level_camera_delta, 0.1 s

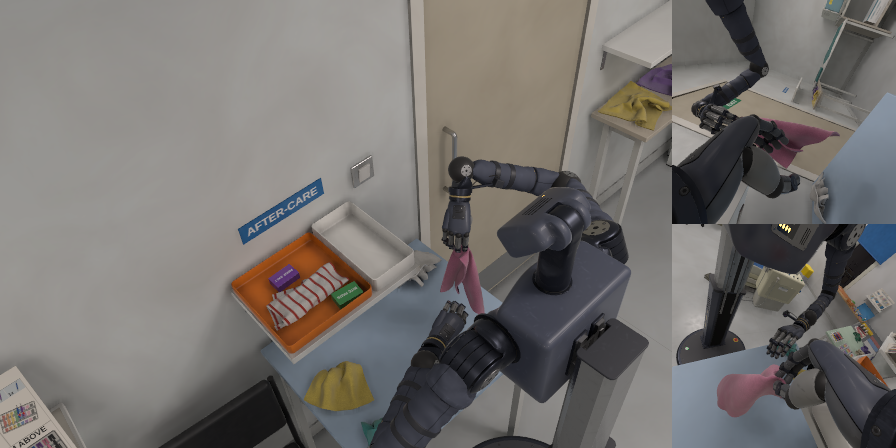R 193 1352 1196, 0 100 0, -22 0 -98, 1, tips 18 40 123, 21 57 125, 4 56 124, -12 52 122, -27 55 110. L 143 1510 1050, 5 65 76, -71 55 -43, 48, tips 15 -15 124, 21 -78 125, 4 -78 125, -13 -79 122, -27 -81 109. Base. Camera 1763, -9 71 70, 99 13 0

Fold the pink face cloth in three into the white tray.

R500499496500500500499t499507498i499494498m499500500l500501500 L495497504491492493499t500500500i500500500m500499500r500501500l500500500 B500500500
